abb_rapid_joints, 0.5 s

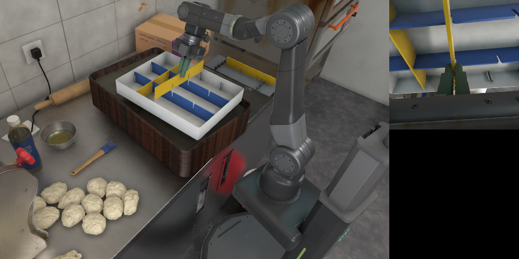R joints -12 26 70 22 86 -95, 532 129 1076, -10 37 -92, -96 -27 0, 3. Torso joints 403. Base. Camera -266 757 1766, 53 -48 -69, -61 -79 8
MoveAbsJ [-12.4,25.6,69.9,22.4,85.9,-95.2], vmax, fine, tool0;
g_MoveTo 3.0;
Set_torso [402.6];
Set_base [0.0,0.0,0.0];

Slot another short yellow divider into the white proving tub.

MoveAbsJ [-14.0,26.1,72.7,18.9,81.9,-94.6], vmax, fine, tool0;
g_MoveTo 0.5;
